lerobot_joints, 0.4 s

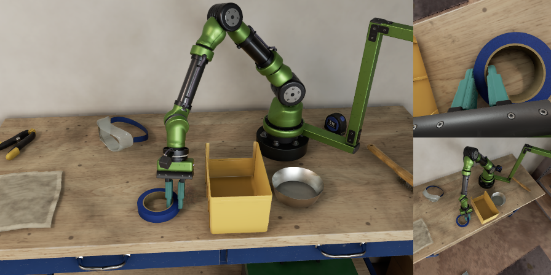R joints 41 37 28 112 4 24 110, 445 -71 21, 34 24 -91, 58 -82 0, 21. Camera 1096 561 826, -65 -52 -55, -63 78 0
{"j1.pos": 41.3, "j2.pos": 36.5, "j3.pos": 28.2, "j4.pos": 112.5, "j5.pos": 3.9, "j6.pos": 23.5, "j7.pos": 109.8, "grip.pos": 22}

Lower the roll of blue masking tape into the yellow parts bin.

{"j1.pos": 42.4, "j2.pos": 33.4, "j3.pos": 29.3, "j4.pos": 111.5, "j5.pos": 2.9, "j6.pos": 29.1, "j7.pos": 107.4, "grip.pos": 17}
